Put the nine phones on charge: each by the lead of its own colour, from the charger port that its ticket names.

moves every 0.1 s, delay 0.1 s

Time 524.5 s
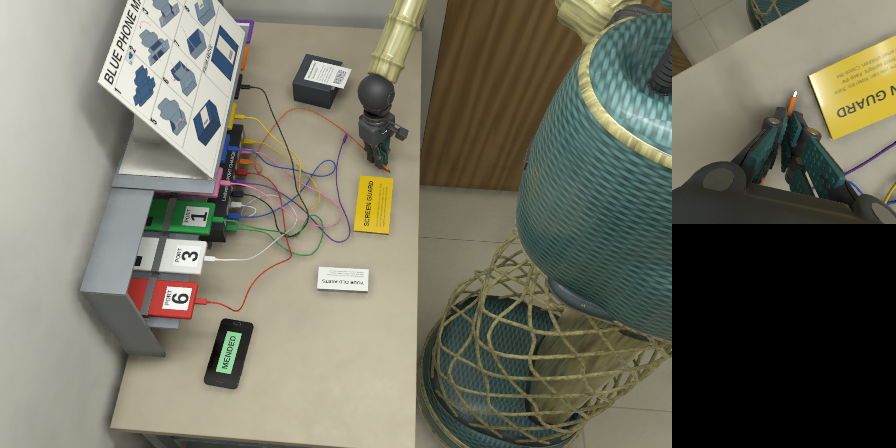C559 R527846510507599492426499433006e573711592

R500496500
R500490500
R500480499
R500470499e511483504
R500457500e517476506
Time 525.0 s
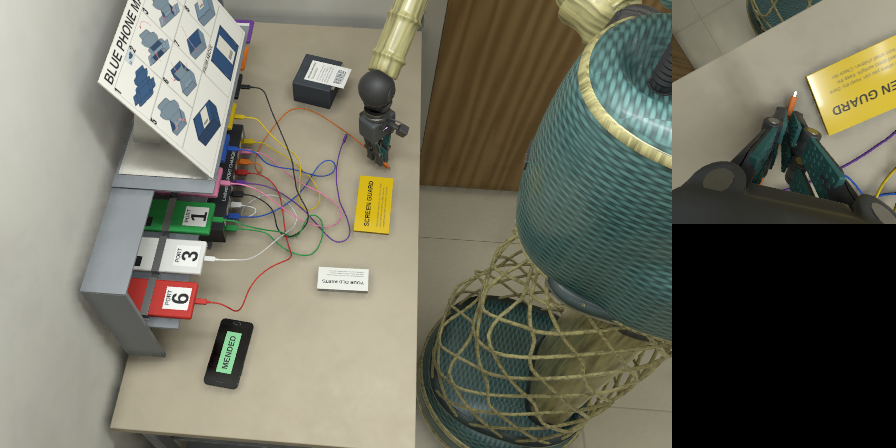C559 R527841510506599492426499433006e574707593

R501449500500500499500e520471506
R501445500500501499500e521470504
R499446501500504499500e523472505
R497454505500510499500e522478505
R495467510500516499500e520486505
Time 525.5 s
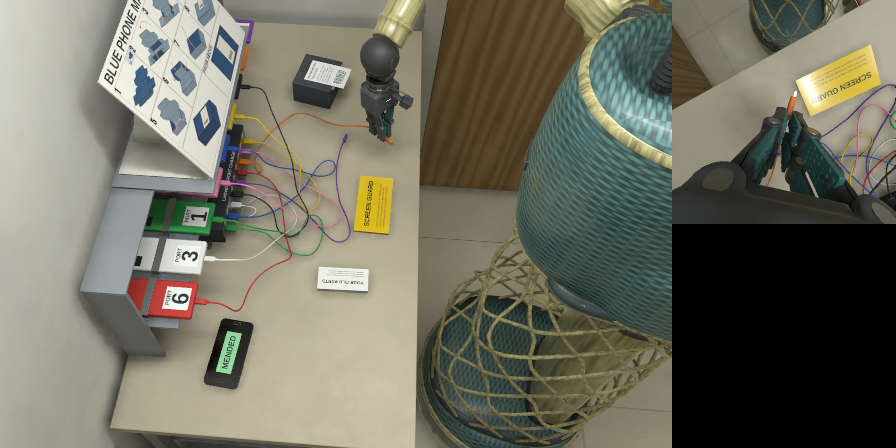C559 R527814511506599492424499435006e586693596

R493482514500523500500e519493506
R490493517500529500500e516499506
R490498518500532500500e514502506
R490499517500533500500e512501505
R491500516500534500500e511499504
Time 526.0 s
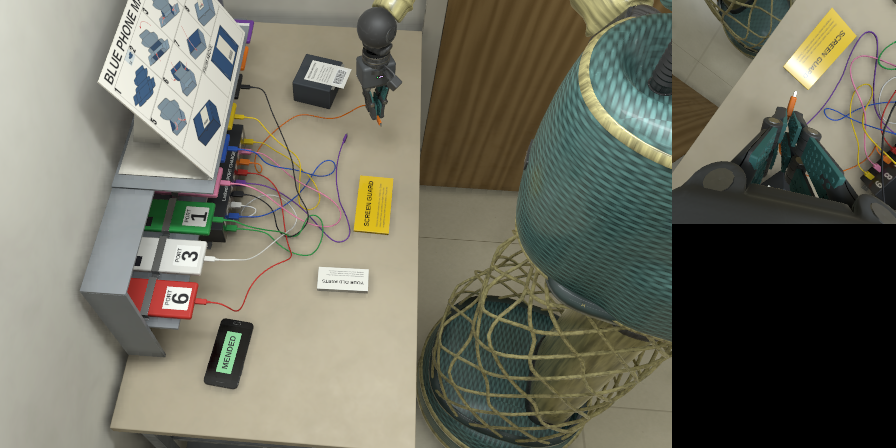C559 R522805519502599490403500475006e596690599

R491500515500534500500e509501503
R490500515500533500500e508501503
R490500514500533500500e506499502
R490500512500534500500e502499500
R490499511501534500500e501499500
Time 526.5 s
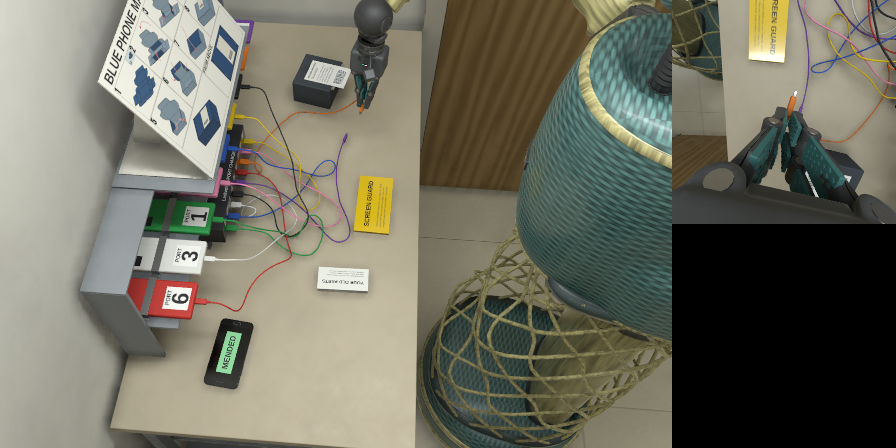C559 R517805527496599490408500538006e601690601

R489499511501534500500e500499500
R488500510500533500500
R487500510499532499500
R486500510497530499500e498501500
R485499511492525497500e504509504
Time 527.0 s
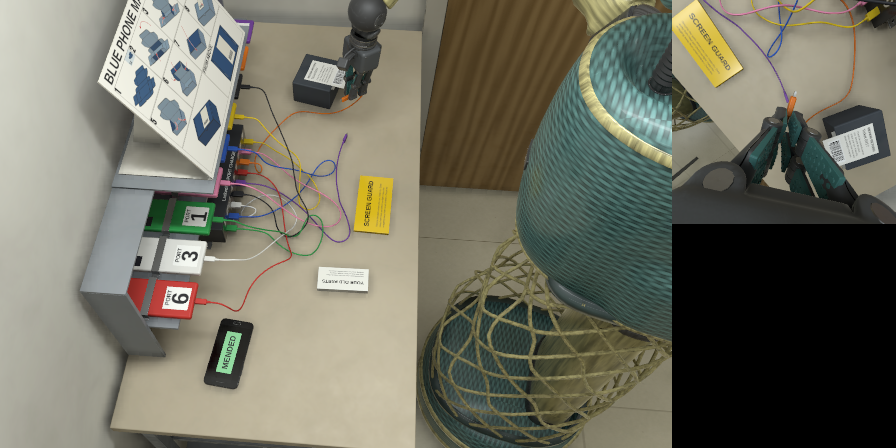C559 R511805534492599494448501586006e600689600

R484500514486519495500e508516507
R483501517480513495500e513526510
R482502518476509495500e514532511
R482502519474507495500e512536510
R482502519473506496500
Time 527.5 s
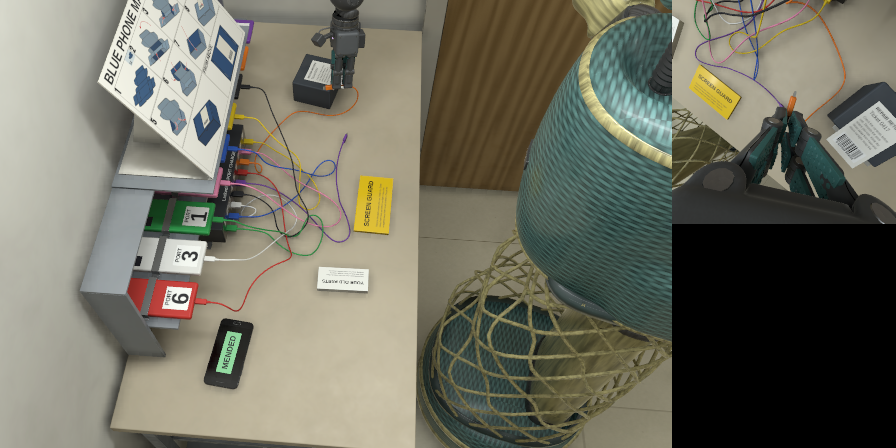C559 R502805542496595468481531593006e604699604

R482502518472506497500
R482502517472506497500
R482503518472506498500
R482504517472506498500
R483504516472506499500e488541496
